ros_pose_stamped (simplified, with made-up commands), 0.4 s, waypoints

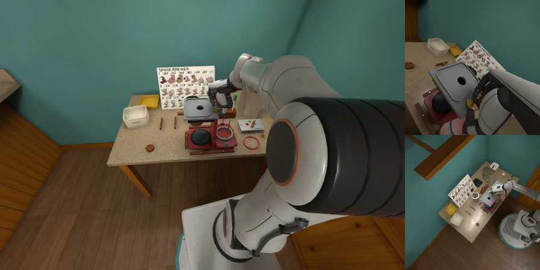R 561 -71 289, -1 0 -100, 98 20 -1, 21, tips 24 37 155, 24 96 157, 9 62 105, -14 57 94, -31 56 84. Base. Camera 15 138 786, 62 -15 -77, -24 -97 0
pose: {position: {x: 0.5611, y: -0.0705, z: 0.2886}, orientation: {x: -0.634, y: -0.774, z: 0.004, w: 0.003}}
gripper: {position: 0.0208}
thumb: {thumb_x: 0.0238, thumb_y: 0.0368, thumb_z: 0.1549}
index: {index_x: 0.0239, index_y: 0.0961, index_z: 0.1568}
middle: {middle_x: 0.0089, middle_y: 0.0617, middle_z: 0.1050}
ring: {ring_x: -0.0140, ring_y: 0.0571, ring_z: 0.0938}
little: {little_x: -0.0306, little_y: 0.0557, little_z: 0.0844}
base: {forward: 0.0000, left: 0.0000, turn_left: 0.000}

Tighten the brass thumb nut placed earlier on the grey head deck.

pose: {position: {x: 0.5630, y: -0.0710, z: 0.2766}, orientation: {x: -0.634, y: -0.774, z: 0.002, w: -0.001}}
gripper: {position: 0.0214}
thumb: {thumb_x: 0.0236, thumb_y: 0.0364, thumb_z: 0.1547}
index: {index_x: 0.0239, index_y: 0.0968, index_z: 0.1568}
middle: {middle_x: 0.0089, middle_y: 0.0615, middle_z: 0.1043}
ring: {ring_x: -0.0140, ring_y: 0.0571, ring_z: 0.0936}
little: {little_x: -0.0301, little_y: 0.0554, little_z: 0.0838}
base: {forward: 0.0001, left: 0.0000, turn_left: 0.000}
